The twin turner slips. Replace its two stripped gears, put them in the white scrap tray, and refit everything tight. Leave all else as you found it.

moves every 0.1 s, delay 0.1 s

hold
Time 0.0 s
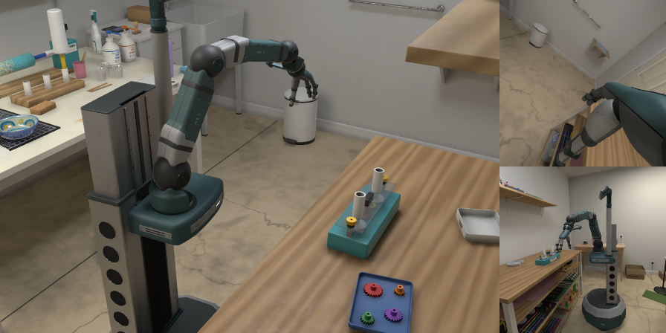C529 R553675701499600501571500570096t515488623i524605624m506606625e474613615

hold
Ri501500500
Ri502500500m501500500
Rm502500500
Rm502500500
hold
Ri501500500
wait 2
B500500502
B500500508
B500500516
B500500525
R499500500 B500500533
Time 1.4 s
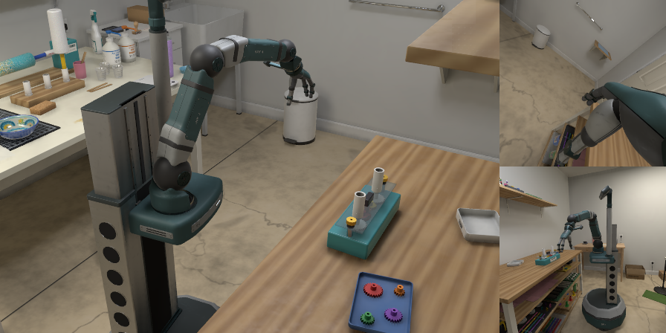C529 R550675705499600501569500573096t515488623i524605624m506606625e473613616

B500500541
R499500501 B500500548
B500500554
B500500560
B500500566
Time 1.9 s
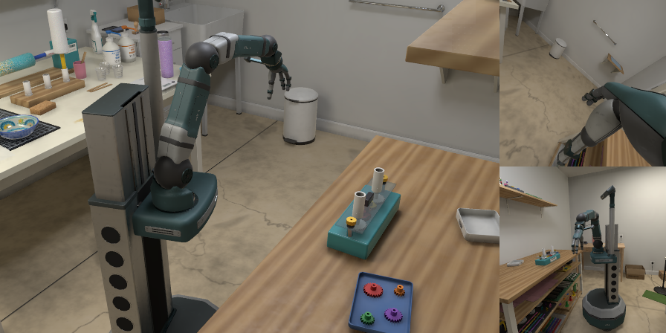C529 R529676723499600500556500583096t515488623i524605624m506606625e469613622

B500500571
R499499500 B500500575
B500500579
B500500582
B500500584
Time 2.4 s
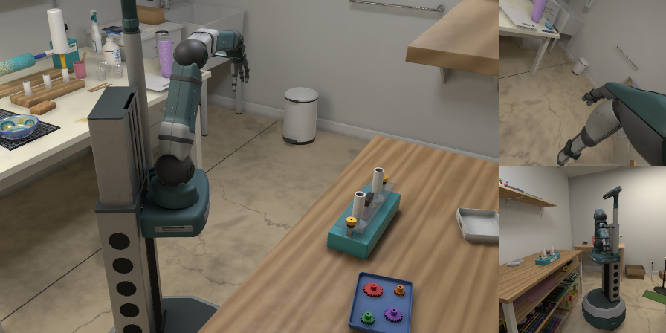C529 R491675744499600500531500595096t515488623i524605624m506606625e461613631

B500500585
B500500586
R499500500 B500500585
B500500584
B500500583
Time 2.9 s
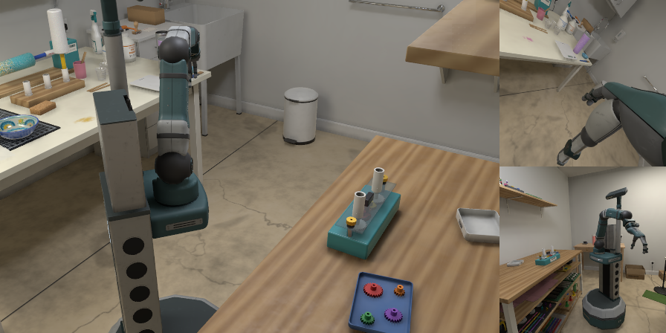C529 R441675755499600500500500600096t515488623i524605624m506606625e448613637

B500500580
B500500577
B500500573
B500500567
R501500500 B500500561
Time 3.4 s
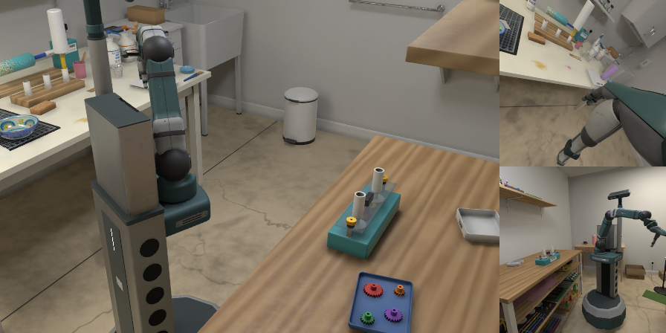C529 R399675752499600500474500597096t515488623i524605624m506606625e435613640

B500500556
B500500549
B500500542
B500500534
B500500526
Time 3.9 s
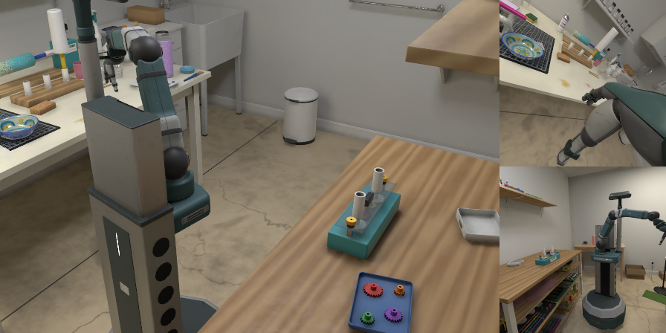C529 R367676741499600500455500589096t515488623i524605624m506606625e426613639

R501500500 B500500519
B500500511
R501499500 B502500503
B511500500
B524500499
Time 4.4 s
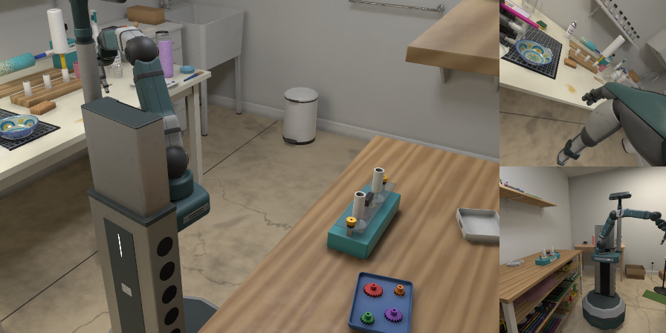C529 R361675738499600500451500587096t515488623i524605624m506606625e423613639

B537500500
B547500500
B556500501
B562500501
B565500501
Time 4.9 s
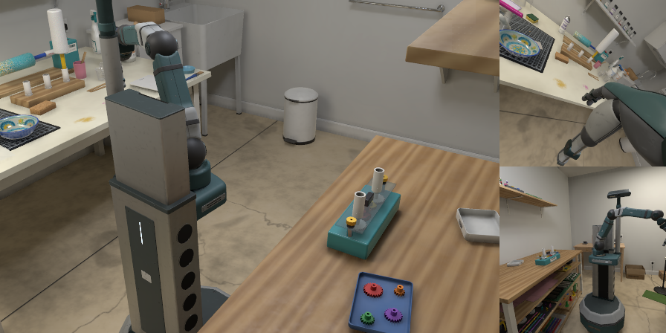C529 R376675756499600500451500587096t515488623i524605624m506606625e436613654

R500500500 B565500502
B562500502
B556500501
B547500501
B536500501
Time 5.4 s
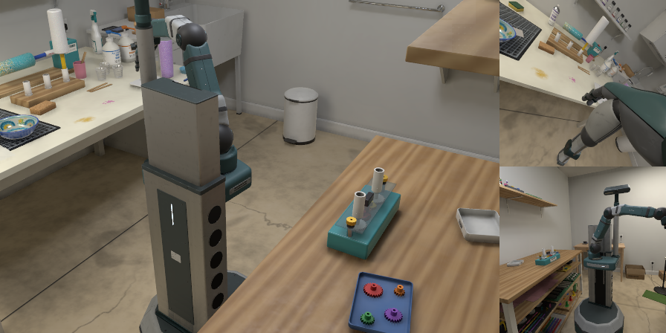C529 R394675779499600500450500587096t515488623i524605624m506606625e456613680

B524500500
hold
B502500497
B499500490
B500500482
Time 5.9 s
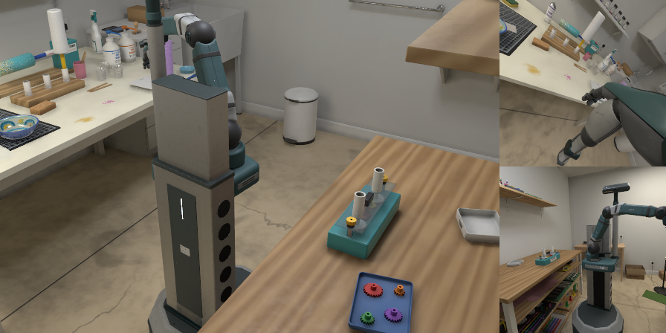C529 R401675787499600500450500587096t515488623i524605624m506606625e463613688

B500500473
R501500500 B500500467
B500500460
B500500453
B500500446
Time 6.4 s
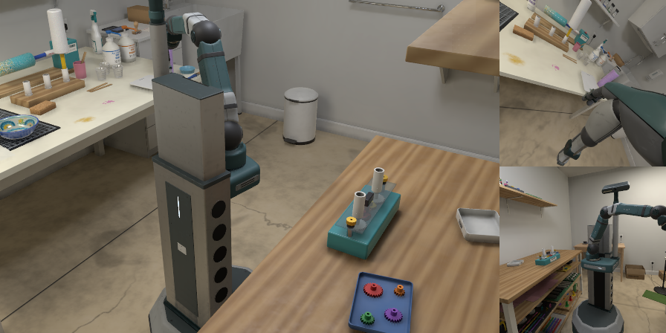C529 R419675795499600500461500592096t515488623i524605624m506606625e468613689

B500500440
R501500500 B500500435
B500500431
B500500426
B500500422
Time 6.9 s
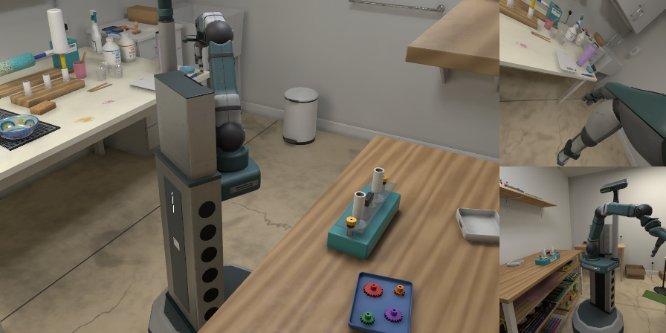C529 R456676804499600500483500599096t515488623i524605624m506606625e478613689

R501499500 B500500419
B500500417
B500500415
B500500414
B500500413
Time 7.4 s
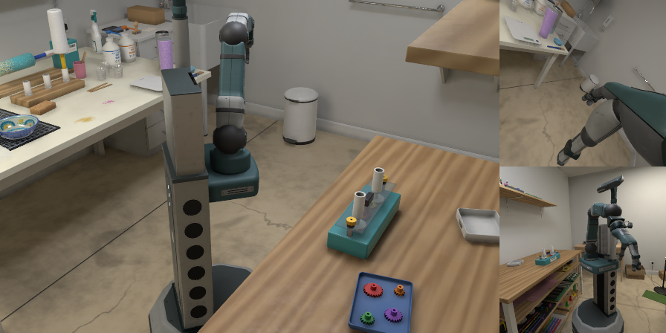C529 R504675802499600500514500599096t515488623i524605624m506606625e492613686

B500500414
B500500415
B500500417
B500500419
B500500422
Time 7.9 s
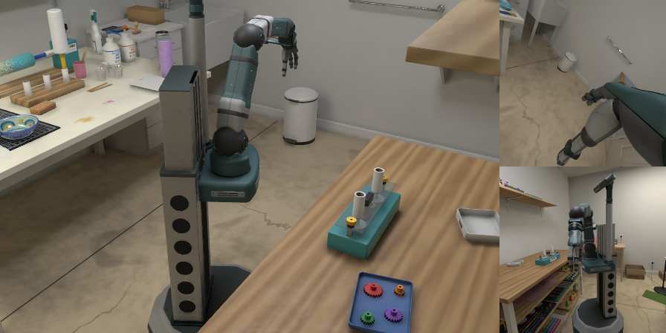C529 R552675785499600500543500590096t515488623i524605624m506606625e504613678

B500500427
B500500431
B500500437
R500500500 B500500442
B500500448
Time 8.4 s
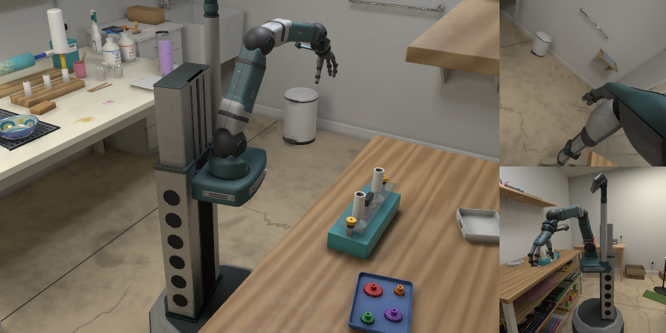C529 R583675762499600500563500577096t515488623i524605624m506606625e512613669

B500500455
R499500500 B500500462
B500500469
B500500476
B500500484
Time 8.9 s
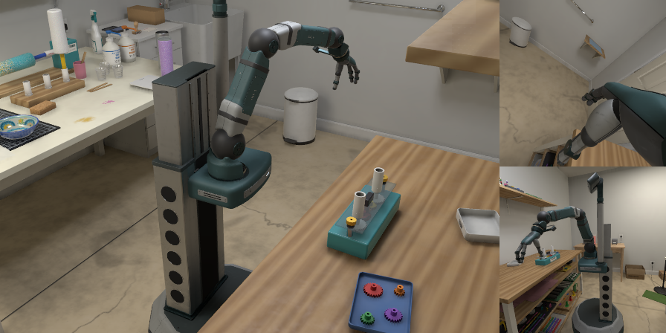C529 R600675744500600501575500566096t515488623i524605624m506606625e516613662

R499500501 B500500492
hold
R500500500
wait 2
R500500499t500501500i500499500m500499500
R500500493500501500500t500511501i500485501m500488500
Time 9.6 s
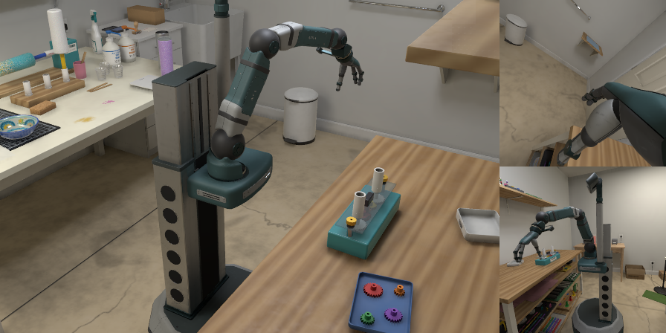C529 R603676740500600501577500564096t515488623i524605624m506606625e516613661

R500500485500502500500t500512501i500485501
R500500471500504500500t500515501i500487500m500488500
R500501457500506500500t500513500i500489500m500488500
R500501446500508500500t500513500i500488500m500488500
R500501439500510500500t500512500i500489500m500488500
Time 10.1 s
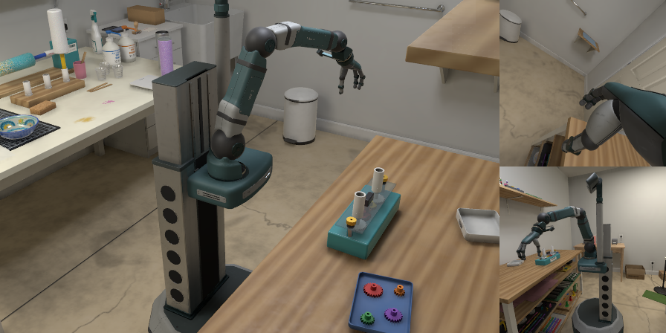C529 R603676729500600501580500560071t515504625i524588625m506592625e512610655

R501501436500511500500t500505500i500495500m500494500
R501502435499511501500t500503500i500497500m500495500
R502502435499512501500t500498500i500499500m500499500
R502502435499512500500t501512498i499493499m500493498
R502502434499513500500t500502500i500499500m500498500
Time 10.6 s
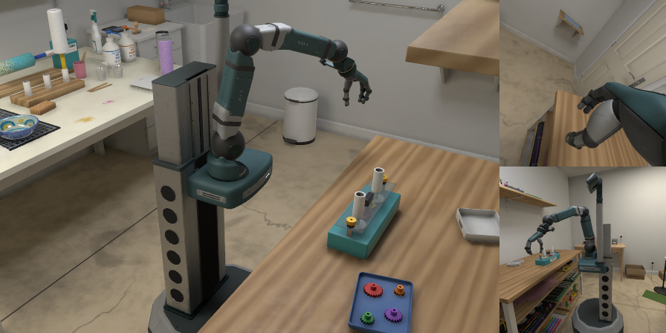C529 R602677697500600501590500543050t515514624i524578625m506580625e500605643

R502501433499514500500t501518497i499492499m500491498
R502501433499514500500t499497501i500503501m500501501
R502502433499514500500i500503500
R502502433499515500500t499491501
R502502433499515501500
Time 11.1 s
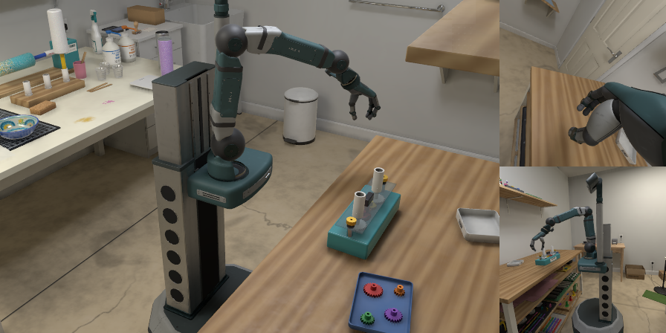C529 R602678664500600501598499519039t515521624i523575625m506576625e491604637

R501502432499516501500
R501501431499516500500
R501501432499515500500
R501501432499515500500
R501502432499515500500
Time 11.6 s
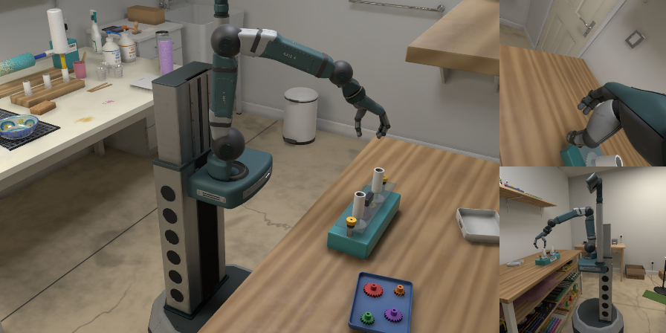C529 R602679631500600501600500492046t515516624i523577625m506577625e488604636

R500502432499515500500
R500501437499514500500
R500501446499512500500
R500501460499508500500
R500501473499505500500
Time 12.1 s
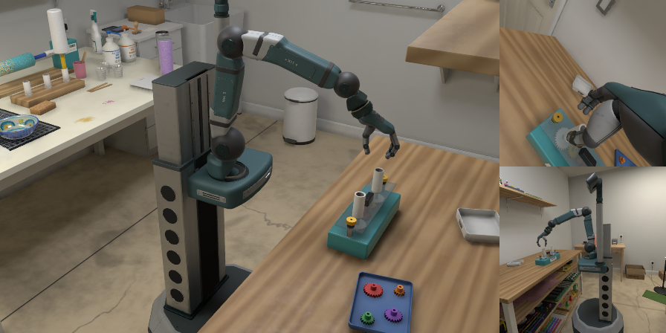C529 R602680601500600501594500467046t515516624i523577625m506577625e493604634

R500500486
R499500494
hold
hold
hold
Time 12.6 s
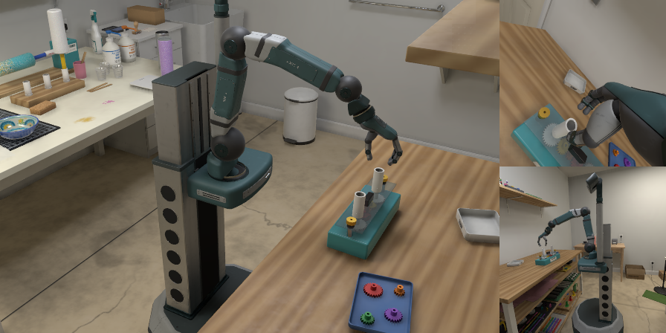C529 R602680594500600500593500463046t515516624i523577625m506577625e495604633

hold
R500504499
R500509497
R500516497500501500500
R500522498
R500525499
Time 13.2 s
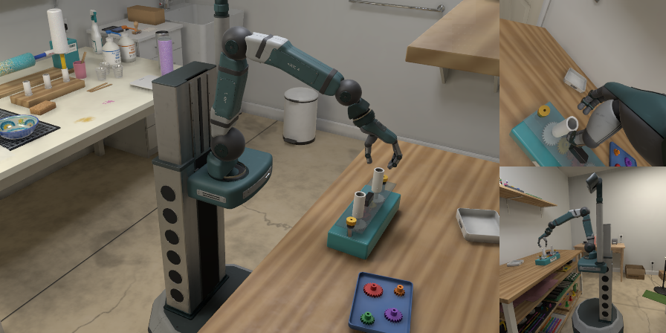C529 R602683593500600500593500463046t515516624i523577625m506577625e496604632

R500524499t500507500i500495500m500494500
R500518500t500513500i500489500m500488500
R500512500i500489500m500488500
R500507500t500511500i500489500m500489500
Rt501508498i500497499m500496498
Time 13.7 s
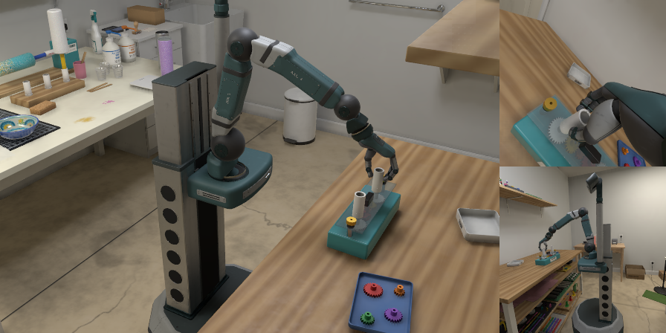C529 R602694592500600500592500462027t515526624i524568625m506567626e500605631

Rt503524492i499491497m500491495
Rt505538482i498484493m499484491
R500499500t505539481i497482493m499482491
R500494500t505539481i497480493m499480491
R501489500
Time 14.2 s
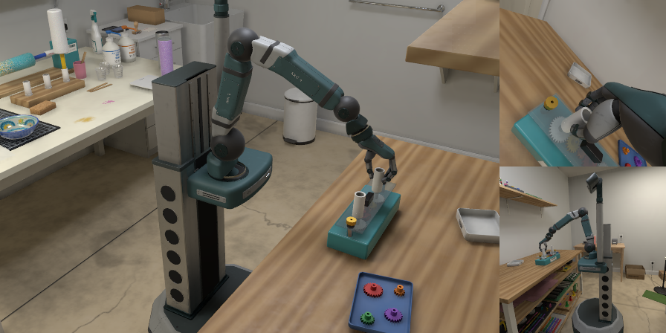C529 R602695592500600500592500462021t515530624i524566625m506565624e500605630

R501484500
R500483500
R500486500
R501488499
R500490500
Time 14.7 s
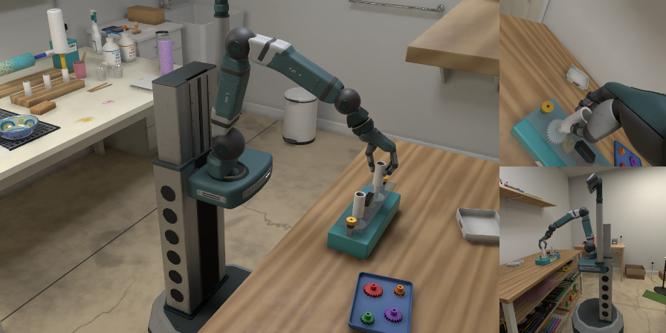C529 R602688592500600500592500462020t515530624i524566625m504565625e498604631

R500490500
R500488500
R500487500
R499492500
hold
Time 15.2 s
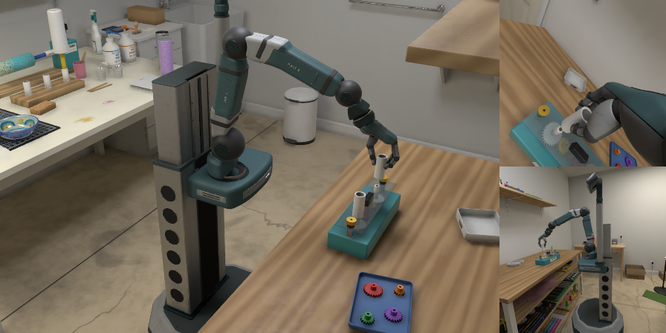C529 R602682592500600500592500462020t515530624i524566625m504565625e496604632

hold
hold
R505499503500499500500
R510499506500498500500
R520502512500496500500
R529506518500495499500
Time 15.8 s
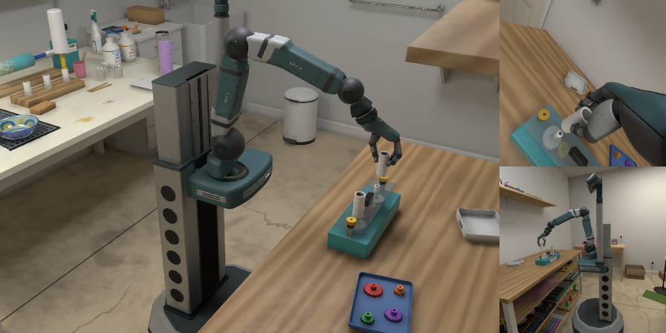C529 R605682594500600500593500464020t515530624i524566625m504565625e497604632

R538510524500493499500
R541514527500493499500t503537482i496479492
R540521526500493499500
R536528524500494499500
R529535520500496499500
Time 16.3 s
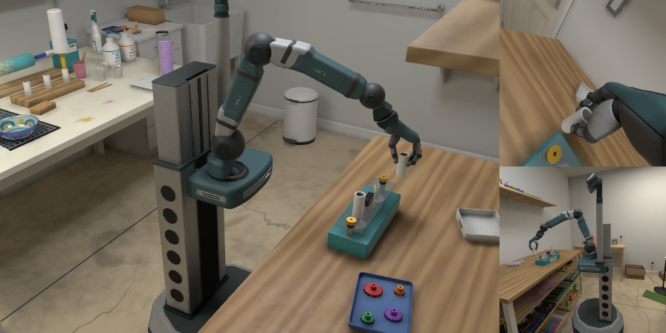C529 R624689606501600500597499476020t515530624i523566625m504565625e512608629

R522539515501497499500
R514541510
R509541507500499499500
R505537505500499499500
R502530503
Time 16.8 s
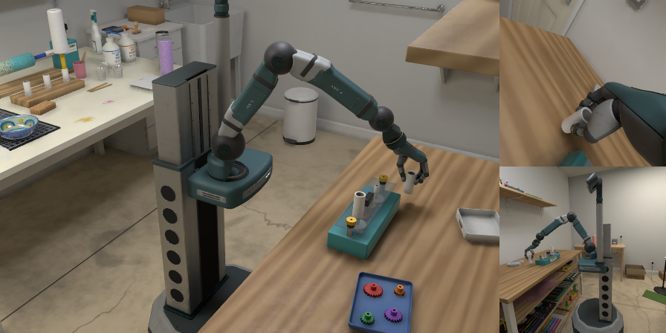C529 R634710612501600501598499480020t515530624i523566625m504565625e527614628

R500521501
R500513500t502529488i498483495m501485494
R500506499t500510497i499494498m501495498
Rt500499500i500501500m500501500
R500500500t500497500i500503500m499503500
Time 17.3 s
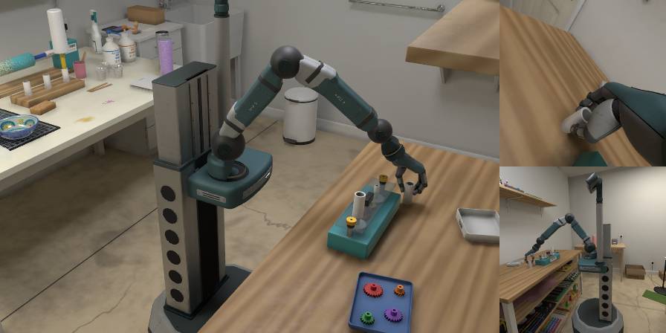C529 R634718612502600501598498480022t515529624i523566625m505565625e532617627

Rt500496500i500505500m499505500
Rt500488500i500512500m501512500
Rt500488500m502510500
Rt500492500i500504500m502505500
Rt500498500
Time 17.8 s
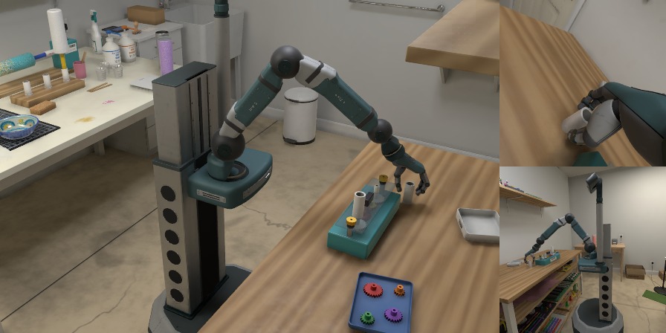C529 R634718612502600501598498480045t515517624i523578625m505577625e532617627

Rm501499500
hold
Ri501500500
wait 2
R500494500
R500487500
R499477500
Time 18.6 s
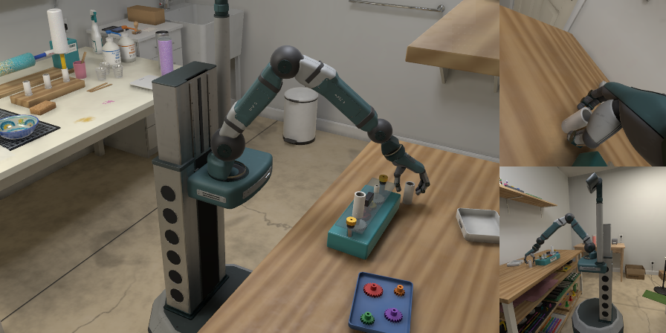C529 R634718612502600501598498480044t515517624i524577625m506576625e532617627

R499470499
R494465493500501500500
R487464486500503500500t500499500i500501500m500501500
R476467476500506500500
R467473467500508501500
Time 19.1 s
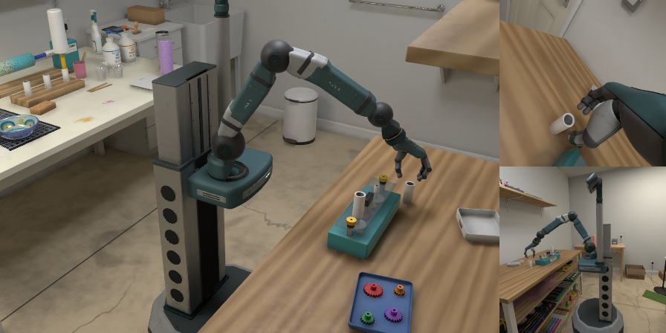C529 R631702609502600501598498478044t515517624i524577625m506576625e523612628

R462479461500509501500
R461482458500510501500
R460484457500511501500
R460485456500511501500
R459485456499511501500
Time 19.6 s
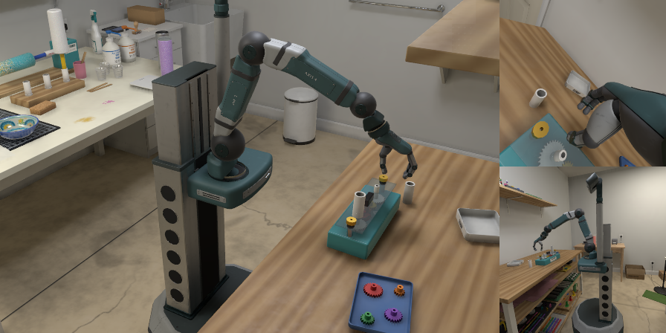C529 R612690590502600501592499462046t515516624i524577625m506577625e507606628

R459485456499512501500
R459485455500512501500
R459486456500512501500
R463487460500511501500
R468489465500510501500
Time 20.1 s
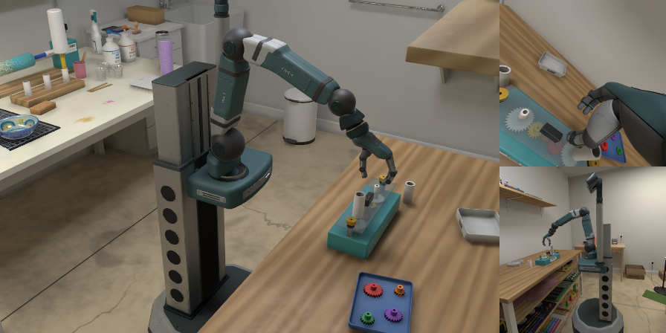C529 R594683571501600500583499445046t515516624i524577625m506577625e495604630

R477492474500507501500
R485495483500504501500
R492498491
hold
hold
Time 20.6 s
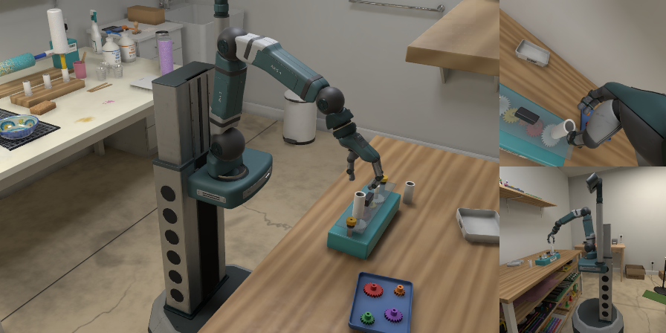C529 R581679558500600500575500434046t515516624i524577625m506577625e493604631

R499500499500500500500
hold
hold
hold
R500500499
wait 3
R500505500
R500511500
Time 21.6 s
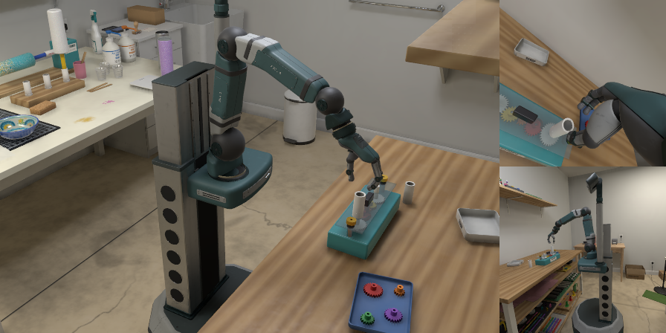C529 R581679558500600500575500434046t515516624i524577625m506577625e493604631

R500519500
R500523500
R500526501
R500525500t500506500i500494500m500494500
R500520500t500512500i500488500m500488500
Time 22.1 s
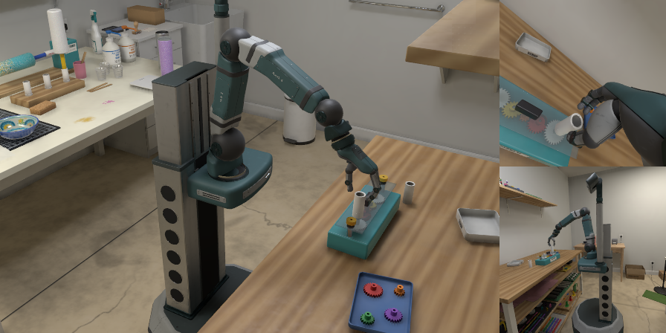C529 R581687558500600500575500434046t515516624i524577625m506577625e495604629

R500514500i500488500m500488500
Rt500510500i500489500m500489500
R500502500t500504500i500495500m500498500
Rt501505499i499497499m500497499
Rt502522493i498490496m499490495
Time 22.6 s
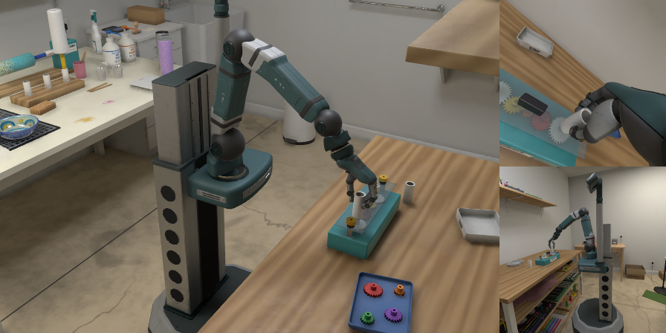C529 R581695558500600500575500434024t515526625i525565626m506565626e497605627

R500500500t504536484i497483493m499482491
R500495500t504531487i497485494m499485493
R500489500t503528489i497485495m500485494
R500485500
R500484500
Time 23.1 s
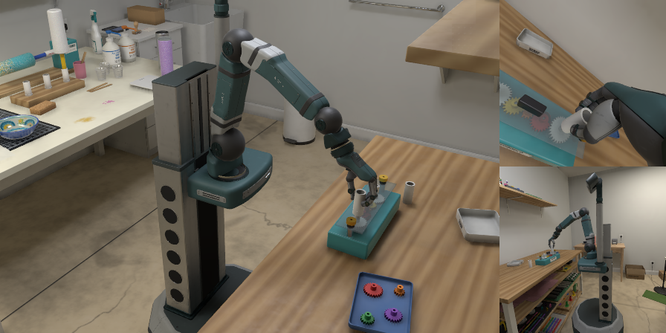C529 R581692558500600500575500434021t515529624i524565625m506565625e496605628

R500486500t503530488i498483494m499483493
R500489499t504533486i497481494m499481492
R500490500t505537483i497479493m499480491
R500490500t505539481i496479492m499479490
R500488500
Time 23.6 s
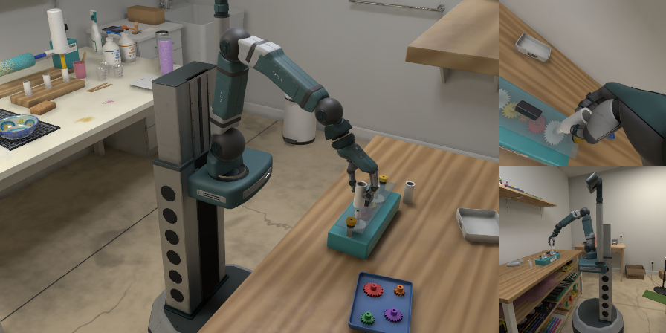C529 R581686558500600500575500434021t515529624i525564625m507565625e494604629

R500487500
R500491500t505536483i497480492m498480490
Rt504530488i498484494m499484493
Rt504528490i498485495
hold
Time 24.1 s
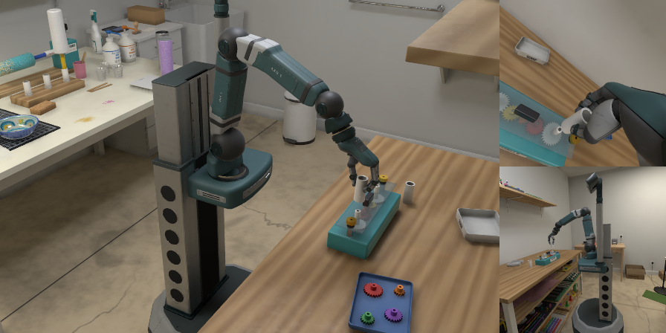C529 R581682558500600500575500434020t514529624i524564625m505565625e493604630

R500499500
R500494499
R499487498
R497480494500502500500
R494478488500504499500
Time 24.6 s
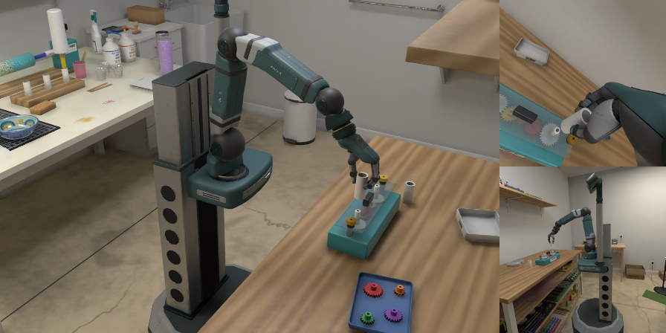C529 R581678557500600500575500434021t515528624i524564625m507565625e493604631

R489489477500506499500
R485505468500508500500
R482522461500509500500
R480534458499510499500
R478539457499510499500t504533487i497483494m499483493
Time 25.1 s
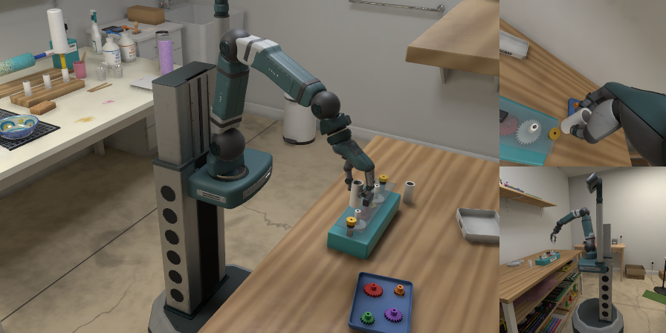C529 R575678545501600500567500426021t515528624i524564625m507565625e495604627

R478540456499510499500t505536484i497481493m498481492
R478541456499509499500t506540481i497479492m498479490
R478541458499509499500
R480541461499508500500
R483541466499507500500t505539481m501481490
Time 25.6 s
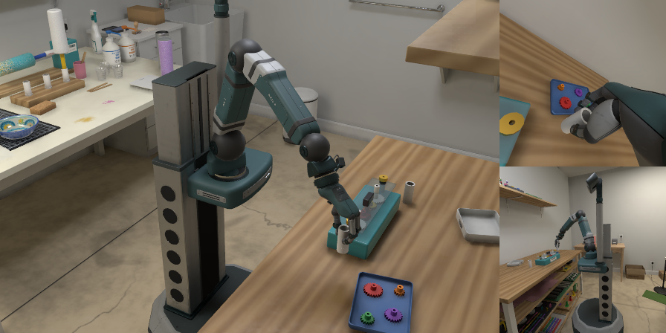C529 R565699523502600499553498415019t515529624i526563625m504563625e502608613

R487538475499505500500t505537482i495481492m501482491
R491533484499503500500t505535484m501483492
R495524493t504534485i495482493m500483492
R497516497t503524492i496487496m500488495
R499508500t501509498i499496499m500496499
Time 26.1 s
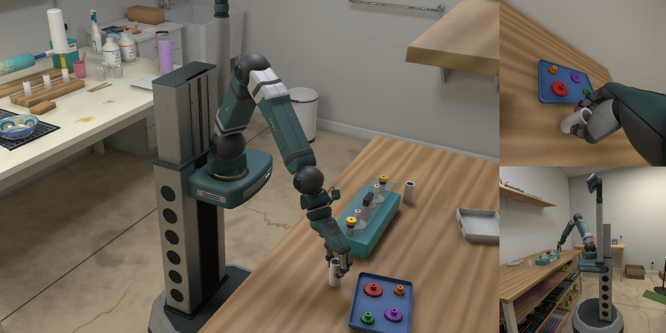C529 R559717512502600499546498411020t515529624i525564625m505564625e506614600

Rt500499500i501501500m500501500
Rt500497500i501503500m500503500
Rt500496500i501504500m500505500
R500500500t500488500i500512500m500513500
Rt500490500i498511500m501511500
